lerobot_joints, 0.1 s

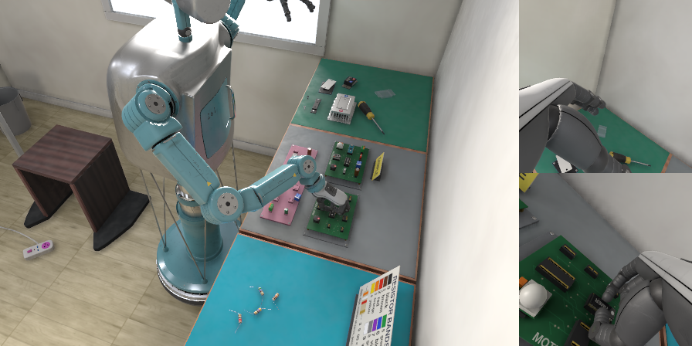R joints 52 18 -71 86 12 -71 69, 547 -63 5, 6 1 -100, 100 -3 6, 4, tips 17 33 106, 18 59 109, 6 45 62. L joints -28 40 101 143 85 -89 76, 262 478 398, 73 -38 -57, -49 -87 -5, 96, tips 15 12 123, 21 -106 124, 4 -106 125. Torso joints 331. Base. Camera 594 -904 1020, -23 66 -72, 94 33 0
{"right_j1.pos": 52.3, "right_j2.pos": 18.4, "right_j3.pos": -70.9, "right_j4.pos": 86.1, "right_j5.pos": 11.8, "right_j6.pos": -71.3, "right_j7.pos": 69.2, "right_grip.pos": 4, "right_thumb_x.pos": 16.8, "right_thumb_y.pos": 32.9, "right_thumb_z.pos": 106.3, "right_index_x.pos": 18.3, "right_index_y.pos": 59.2, "right_index_z.pos": 109.0, "right_middle_x.pos": 6.3, "right_middle_y.pos": 44.9, "right_middle_z.pos": 62.4, "left_j1.pos": -27.8, "left_j2.pos": 40.3, "left_j3.pos": 100.6, "left_j4.pos": 143.5, "left_j5.pos": 85.0, "left_j6.pos": -89.0, "left_j7.pos": 75.7, "left_grip.pos": 100, "left_thumb_x.pos": 15.1, "left_thumb_y.pos": 11.9, "left_thumb_z.pos": 123.1, "left_index_x.pos": 21.2, "left_index_y.pos": -105.6, "left_index_z.pos": 124.3, "left_middle_x.pos": 4.1, "left_middle_y.pos": -106.1, "left_middle_z.pos": 125.3, "t1.pos": 330.6, "forward.pos": 0.0, "left.pos": 0.0, "turn_left.pos": 0.0}

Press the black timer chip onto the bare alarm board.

{"right_j1.pos": 52.2, "right_j2.pos": 18.2, "right_j3.pos": -71.0, "right_j4.pos": 85.5, "right_j5.pos": 11.7, "right_j6.pos": -70.9, "right_j7.pos": 69.2, "right_grip.pos": 0, "right_thumb_x.pos": 20.0, "right_thumb_y.pos": 54.0, "right_thumb_z.pos": 94.2, "right_index_x.pos": 23.0, "right_index_y.pos": 37.3, "right_index_z.pos": 93.2, "right_middle_x.pos": 6.2, "right_middle_y.pos": 44.9, "right_middle_z.pos": 62.3, "left_j1.pos": -27.8, "left_j2.pos": 40.4, "left_j3.pos": 100.5, "left_j4.pos": 143.5, "left_j5.pos": 84.9, "left_j6.pos": -89.0, "left_j7.pos": 75.7, "left_grip.pos": 95, "left_thumb_x.pos": 15.1, "left_thumb_y.pos": 11.9, "left_thumb_z.pos": 123.1, "left_index_x.pos": 18.2, "left_index_y.pos": -105.6, "left_index_z.pos": 124.3, "left_middle_x.pos": 4.1, "left_middle_y.pos": -75.1, "left_middle_z.pos": 117.8, "t1.pos": 330.5, "forward.pos": 0.0, "left.pos": -0.3, "turn_left.pos": 0.0}
